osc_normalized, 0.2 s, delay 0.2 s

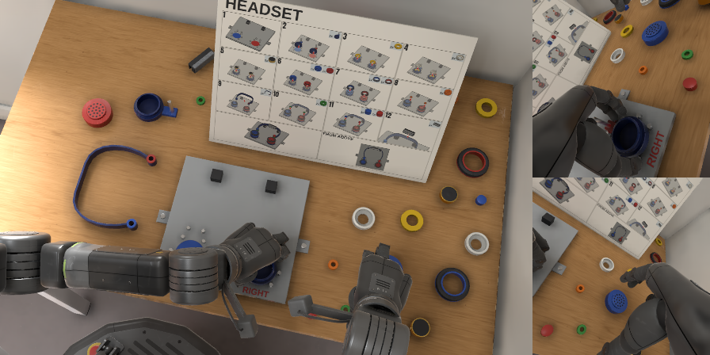R 443 -249 120, 0 0 -100, 96 28 0, 96, tips 15 -12 123, 24 105 124, 6 106 125, -10 40 66, -21 39 60. L 394 -85 36, 2 1 -100, -96 28 -2, 62, tips 15 -8 124, 24 -85 126, 6 -85 126, -10 -41 62, -22 -40 56. Base. Camera 203 -222 1083, 30 20 -93, 58 -81 1

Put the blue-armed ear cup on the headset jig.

[0.000, 0.000, 0.000, 0.000, 0.000, 0.000, -1.00, 0.000, 0.000, 0.000, 0.000, 0.000, 0.000, 0.000, 0.000, 0.000, 0.000, 0.000, 0.000, 0.000, 0.000, 0.000, 0.052, 0.135, 0.166, -0.004, 0.014, -0.136, -0.25, 0.000, 0.000, 0.000, 0.000, 0.000, 0.000, 0.000, 0.000, 0.000, 0.000, 0.001, 0.011, 0.000, 0.000, 0.000, 0.000, 0.000, 0.000]
